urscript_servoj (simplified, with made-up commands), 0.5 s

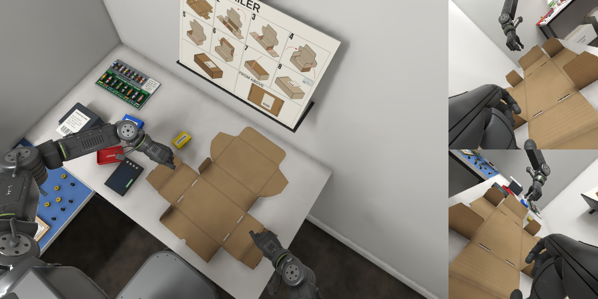R joints 49 56 -84 94 115 -31 -71, 451 -166 95, 7 19 -98, 24 95 20, 26, tips 13 13 91, 13 66 92, 5 36 62, -8 34 55, -17 33 50. L joints 32 56 -55 81 116 -54 -85, 465 255 96, 4 -19 -98, -19 96 -20, 25, tips 13 -13 91, 13 -66 92, 5 -37 62, -9 -34 56, -17 -33 50. Torso joints 834. Base. Camera 325 -120 1112, 29 23 -93, 61 -79 0
right: servoj([0.8624, 0.9788, -1.4726, 1.6364, 2.0158, -0.5364, -1.2456])
right: rq_move(173)
right: set_thumb([0.013, 0.013, 0.091])
right: set_index([0.013, 0.066, 0.092])
right: set_middle([0.005, 0.036, 0.062])
right: set_ring([-0.008, 0.034, 0.055])
right: set_little([-0.017, 0.033, 0.050])
left: servoj([0.5650, 0.9780, -0.9581, 1.4127, 2.0161, -0.9384, -1.4833])
left: rq_move(175)
left: set_thumb([0.013, -0.013, 0.091])
left: set_index([0.013, -0.066, 0.092])
left: set_middle([0.005, -0.037, 0.062])
left: set_ring([-0.009, -0.034, 0.056])
left: set_little([-0.017, -0.033, 0.050])
set_torso([0.834])
set_base([0.000, 0.000, 0.0000])

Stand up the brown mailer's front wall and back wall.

right: servoj([0.6015, 1.0311, -1.3780, 2.0642, 0.6062, -0.3894, -0.3232])
right: rq_move(174)
right: set_thumb([0.013, 0.012, 0.091])
right: set_middle([0.005, 0.036, 0.063])
right: set_little([-0.018, 0.033, 0.050])
left: servoj([0.8787, 0.6400, -1.0963, 1.1400, 1.7439, -1.1070, -1.3717])
left: set_thumb([0.014, -0.012, 0.091])
left: set_index([0.013, -0.066, 0.091])
left: set_middle([0.005, -0.037, 0.063])
set_base([0.000, 0.000, -0.0001])
